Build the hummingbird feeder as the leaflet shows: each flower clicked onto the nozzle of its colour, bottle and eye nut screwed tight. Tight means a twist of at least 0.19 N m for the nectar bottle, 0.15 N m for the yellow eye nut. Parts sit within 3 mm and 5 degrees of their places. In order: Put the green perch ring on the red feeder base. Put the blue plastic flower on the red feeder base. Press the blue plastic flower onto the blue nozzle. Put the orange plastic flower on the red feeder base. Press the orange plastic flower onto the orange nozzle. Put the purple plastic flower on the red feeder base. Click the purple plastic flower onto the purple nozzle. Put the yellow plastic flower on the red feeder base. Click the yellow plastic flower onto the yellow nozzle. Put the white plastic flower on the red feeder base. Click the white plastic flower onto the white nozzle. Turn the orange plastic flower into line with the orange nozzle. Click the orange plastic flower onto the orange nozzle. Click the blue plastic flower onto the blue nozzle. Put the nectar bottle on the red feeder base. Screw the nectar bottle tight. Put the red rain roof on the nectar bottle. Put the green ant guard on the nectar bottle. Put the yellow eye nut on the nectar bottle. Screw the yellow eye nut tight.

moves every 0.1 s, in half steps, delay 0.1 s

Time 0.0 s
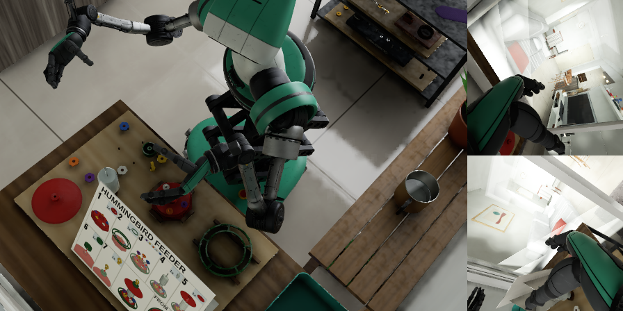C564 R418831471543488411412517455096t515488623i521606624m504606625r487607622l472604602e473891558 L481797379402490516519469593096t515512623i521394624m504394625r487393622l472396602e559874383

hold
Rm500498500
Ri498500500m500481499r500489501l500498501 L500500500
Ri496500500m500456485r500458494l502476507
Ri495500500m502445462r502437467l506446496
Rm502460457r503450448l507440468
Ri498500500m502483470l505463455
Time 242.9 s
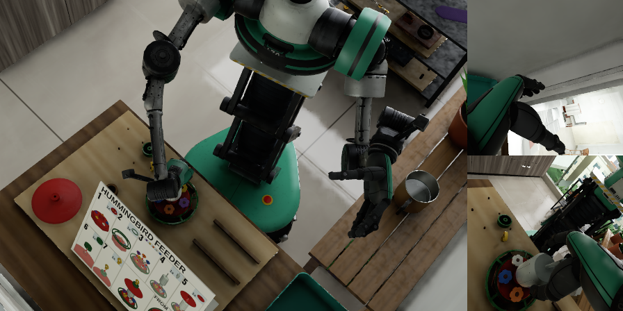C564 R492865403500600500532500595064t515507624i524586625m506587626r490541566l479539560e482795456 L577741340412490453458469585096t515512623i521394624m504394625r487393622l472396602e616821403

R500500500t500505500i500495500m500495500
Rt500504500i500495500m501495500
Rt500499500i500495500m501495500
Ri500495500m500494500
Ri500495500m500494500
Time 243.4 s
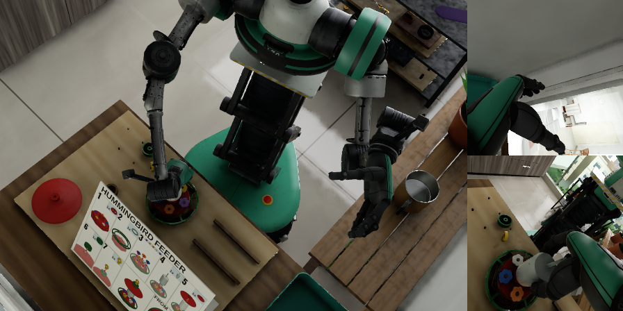C564 R492866403500600500532500595053t515510624i524578626m507579626r490541566l479539560e482795456 L577741340412490453458469585096t515512623i521394624m504394625r487393622l472396602e616821403

Rt500502500i500499500m500499499
Rt501509500i499498500m500498499r500500499l500500499
Rt501516499i499496499m500496498r500500497l501500497
Rt501516498i499494498m500493498
Rt501516498i500492499m500491498r500500497l501501497
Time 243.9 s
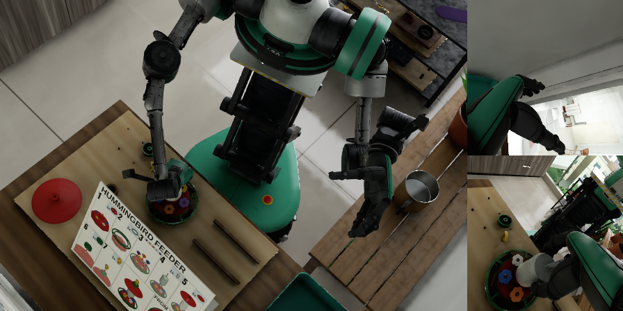C564 R492866403500600500532501595050t515512625i524577625m507577625r490541564l479539558e482795456 L577741340412490453458469585096t515512623i521394624m504394625r487393622l472396602e616821403

R502500500498532500500r500500497l501500497
R502500500498576500500i499491499l500500498
R500500500498604498500m499491498r500500497l500500498e435508548
R500500498500612498500
R502500498498614498500i499492499r500501497l500501498
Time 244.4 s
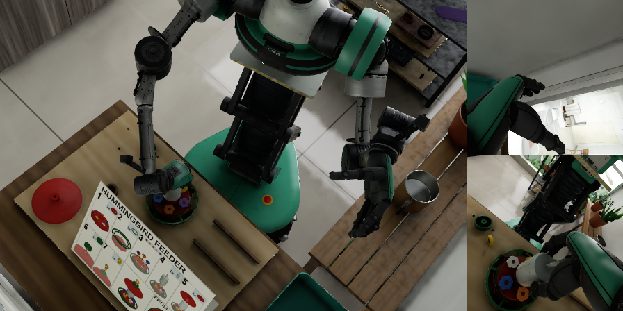C564 R492866402499600499577501564049t515512624i524576625m507577625r490540560l479540554e471797465 L577741340412490453458469585096t515512623i521394624m504394625r487393622l472396602e616820403

R502500498498614498500e417500590
R500500498498614498500
R500500496498614498500t500515498r500501498l500501498
R500500496498608500500e449476585
R498500498498600500500
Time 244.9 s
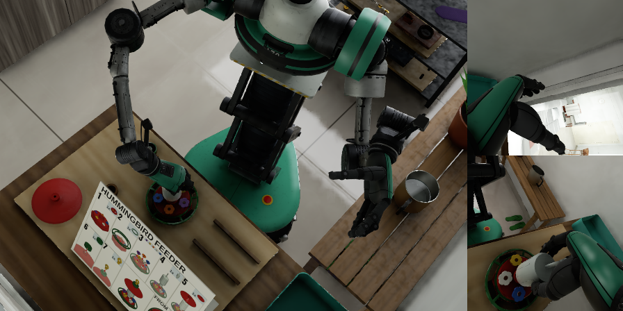C564 R493865402500600500594500467049t515512624i524576625m506577625r490542557l478541551e454795487 L577741340412490453458469585096t515512623i521394624m504394625r487393622l472396602e616821403

R498500498496590500500e476456544
R498500498498578500500
R500500500498568498500
R502502500500562498500e495480510
R500500500500564500500
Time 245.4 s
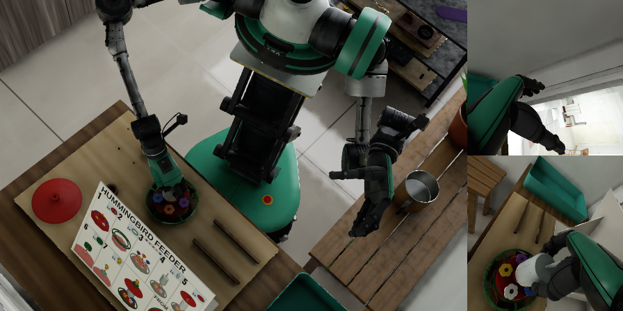C564 R492865402500600499553499415049t514512624i524575625m506576625r490542556l478541551e450786494 L577741340412490453458469585096t515512623i521394624m504394625r487393622l472396602e616821403

R498500498500566500500
R498500498498568500500
R496500498498578500500
R496500498500596500500
R496500498500608500500t502516499i499493499m500493499r499501499
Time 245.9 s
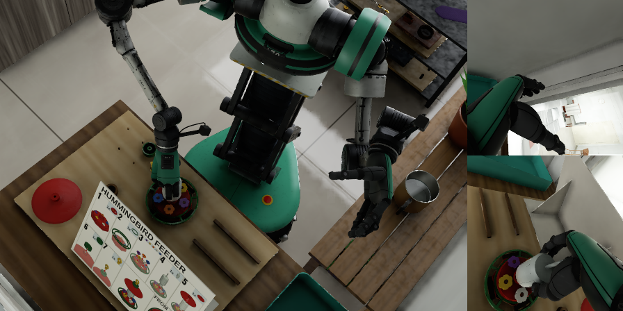C564 R492866402501600499486499401049t514512624i524575625m506576625r490542556l478541551e451791493 L577741340412490453458469585096t515512623i521394624m504394625r487393622l472396602e616821403

R498500500500612502500e535530433
R496500500500614502500
R498500500500614502500e554528421
R498500502502614500500
R500500502502614500500
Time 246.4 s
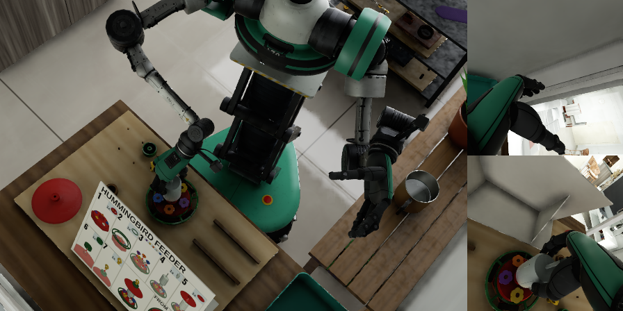C564 R492866401501600498409500459049t514512624i524575625m506576626r489543556l478541551e462799475 L577741340412490453458469585096t515512623i521394624m504394625r487393622l472396602e616820403

R500502504502614500500e564528438
R502502504502614500500t503516498e563496436
R502500502502592500500e550478447
R500500502502550500500
hold
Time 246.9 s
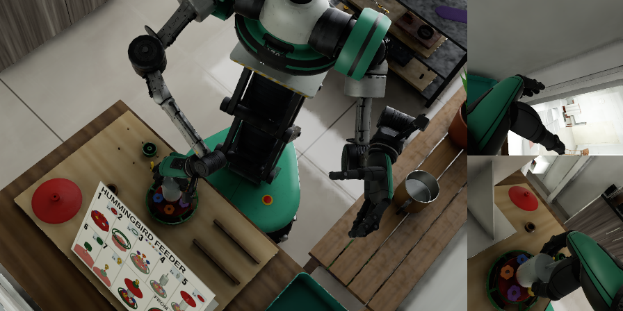C564 R491866402500600498412501548049t514512624i524575625m506576626r489543556l478541551e475800463 L577741340412490453458469585096t515512623i521394624m504394625r487393622l472396602e616820403

R500500502
hold
Rt502509499i500496499m500496499
Rt500501500i500499500m500499500e500488496
R500500498500498500500t500499500i500501500m500501500
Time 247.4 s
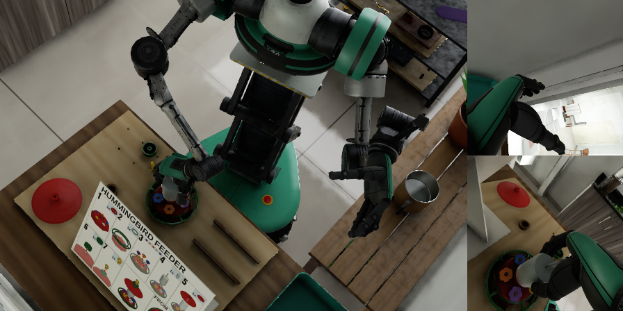C564 R491866402500600499413501550049t515511624i524575625m506576626r489543556l478541551e475800463 L577741340412490453458469585096t515512623i521394624m504394625r487393622l472396602e616821403

R500498498500496500500t500499500i500502500m500502500e498484498
R500500500500490500500t500498500i500502500m500502500e496484500
R500500500500478500500t500498500i500503500m500503500
R498498500500452500500t500494500i500509500m500509500r500499502l500499502
R498498498500418500500t500496500r500498506l501498505
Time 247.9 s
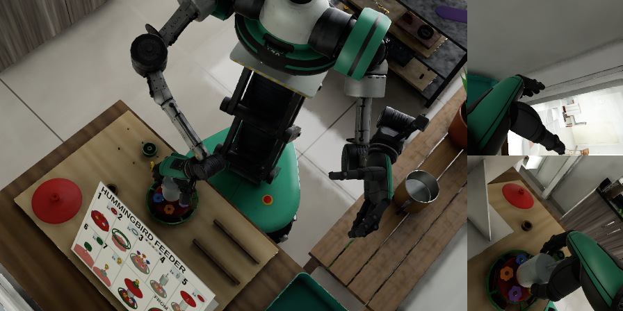C564 R491866402500600499408501538056t514508624i524579625m506580626r490543556l478541551e472796464 L577741340412490453458469585096t515512623i521394624m504394625r487393622l472396602e616821403

R500498498500392500500t501499500m500505500r500499504l500499504e446462543
R500500500500384500500r501498504l501498503
R502500500500382500500r500499505l501499504
R502498500500382500500t500501500l501500504
R502498500500380500500r500501503
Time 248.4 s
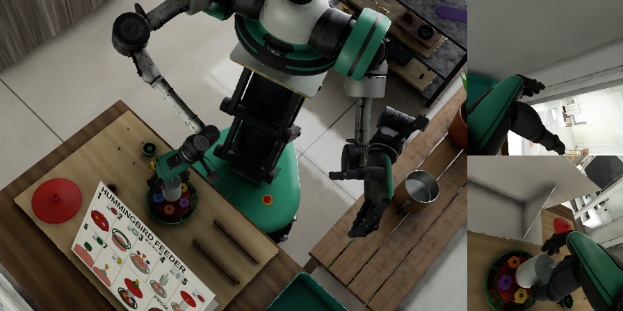C564 R492866401501600499417500444066t515506624i524586625m506587626r490540564l479538557e458788479 L577741340412490453458469585096t515512623i521394624m504394625r487393622l472396602e616821403

R502498500500380500500e456474578
R502498500498388500500r500500501
R500498498498404498500e482466540
R500500498500414498500
R500498498500424498500
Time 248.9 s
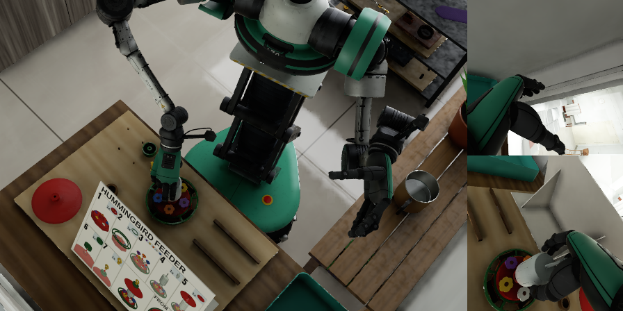C564 R492866402500600500501500400065t515506624i524586625m506587626r490540566l479539559e451780491 L577741340412490453458469585096t515512623i521394624m504394625r487393622l472396602e616821403

R498496498498438498500
R496496496498450500500
R498498496500454500500e498526502
R500500498500452500500e490562515
R500500502500440500500e495586514
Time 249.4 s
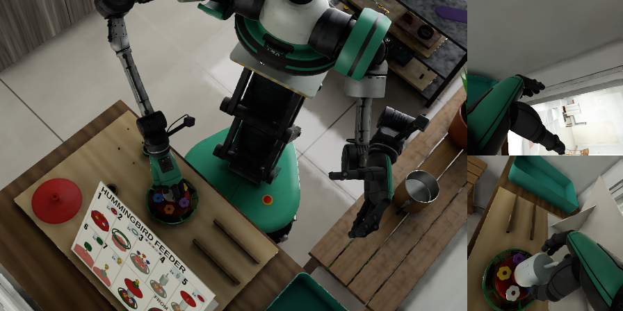C564 R493865401500600499551500414065t515506624i524586625m506587626r490540566l479539559e451781492 L577741340412490453458469585096t515512623i521394624m504394625r487393622l472396602e616820403

R502504504500424500500e504592502
R500498502500416498500
R500502502500402500500
R502498500500388500500
R502500500500382500500
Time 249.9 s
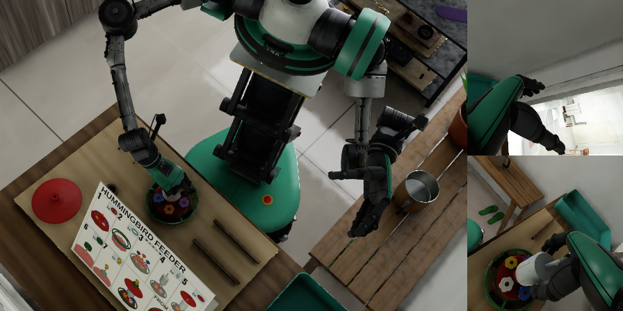C564 R492866402500600499596500472065t515506624i524586625m506587626r490540566l479539559e456797483 L577741340412490453458469585096t515512623i521394624m504394625r487393622l472396602e616821403

R502498500500380502500e574504399
R500498502502380504500
R498498502502380504500e591484409
R498500502502380504500
R496496500500386504500
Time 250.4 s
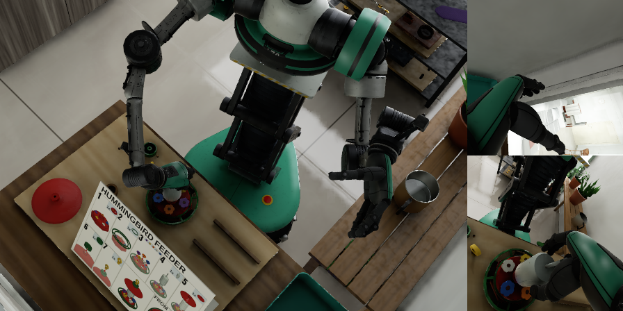C564 R493866403502600499578500563065t515506624i524586625m506587626r490540566l479539559e473798464 L577741340412490453458469585096t515512623i521394624m504394625r487393622l472396602e616821403

R498498500502424504500
R496498500502468504500
hold
hold
hold
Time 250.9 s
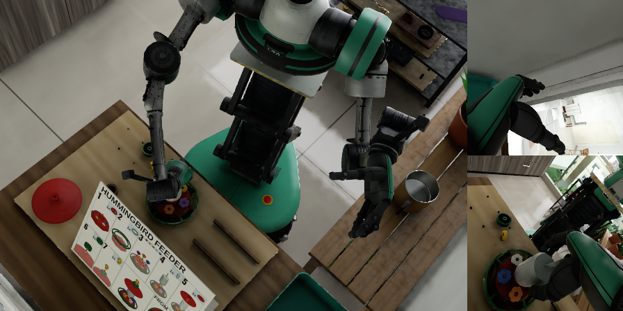C564 R492866403501600500532500595065t515506624i524586625m506587626r490540566l479539559e482796457 L577741340412490453458469585096t515512623i521394624m504394625r487393622l472396602e616821403

hold
Rt500505500i500495500m500495499
hold
Rt500505500i500495500m500495500
Rt500504500i500495500m500495500
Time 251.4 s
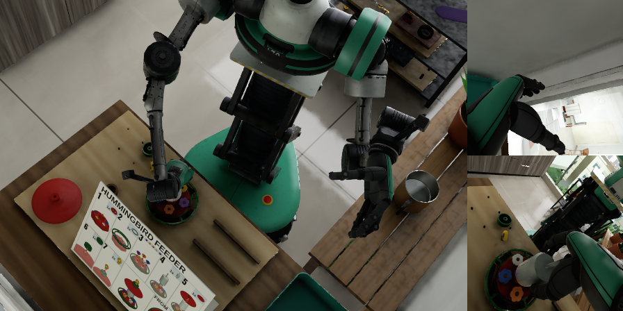C564 R492866403500600500532500595057t515510624i524582625m506583625r490540566l479539559e483796456 L577741340412490453458469585096t515512623i521394624m504394625r487393622l472396602e616821403

Rt500499500i500495500m500495500
Rt500499500i500495500m500495500
Ri500499500m500495500
Rt500507500i499497500m500498500
Rt501516499i499494499m500496499r500500497l500500498
Rt501523497i499490498m500492497
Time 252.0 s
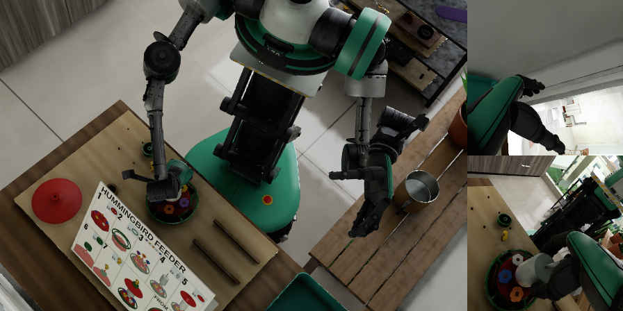C564 R492866403500600499532500595051t515511624i524577626m506577626r490540566l479539559e483796456 L577741340412490453458469585096t515512623i521394624m504394625r487393622l472396602e616821403

R500500498498520500500t502521497r500500497l501500497
R502500500498564500500t502521496i499488498m500489497r500500497e464500523
R502500500498598500500t502521497l501501498
R500500500500610500500r500500497l500500498
R500500498498614498500e418502574
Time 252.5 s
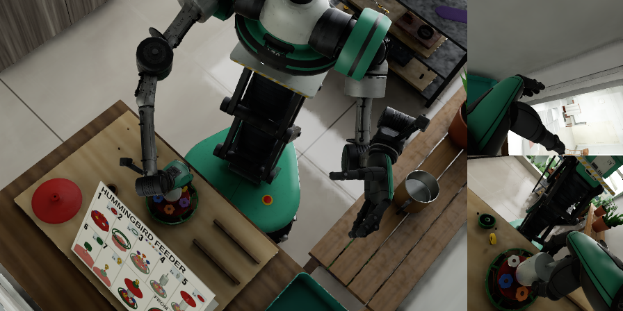C564 R492866402499600499573501568049t515513624i524577625m507577625r490540561l479540555e472797464 L577741340412490453458469585096t515512623i521394624m504394625r487393622l472396602e616821403

R500500498498614498500r500501497l500500498
R500500498498614498500
R500500498498614498500e432490594
R498498498496610500500m499490498r500501498l500501498
R498500498496604500500
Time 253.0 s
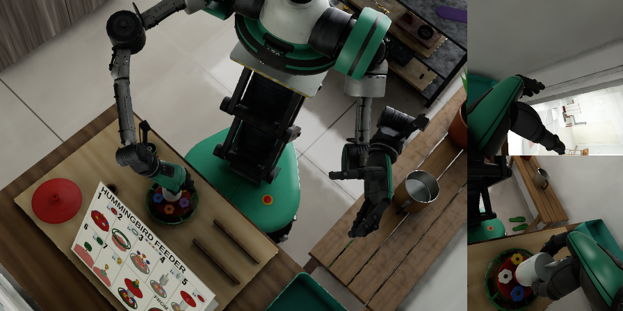C564 R492866402499600499596501473049t515513624i524577625m507577625r490541558l479540553e454795486 L577741340412490453458469586096t515512623i521394624m504394625r487393622l472396602e616821403

R498500496496596500500e473458548
R498500498498582498500r499501499l500501499
R498500498498570498500e490450515
R500500500498564498500e495470508
R500500500500562500500e497498508
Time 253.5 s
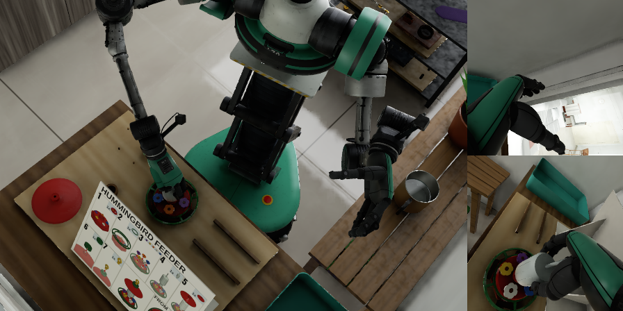C564 R492866402499600499551499414049t515513624i524577625m506576625r490542556l478542551e450785494 L577741340412490453458469585096t515512623i521394624m504394625r487393622l472396602e616821403

R500500498500566500500
R498500498498568500500
R498500498498574500500
R498500498498590500500e513532475
R496500498498604500500
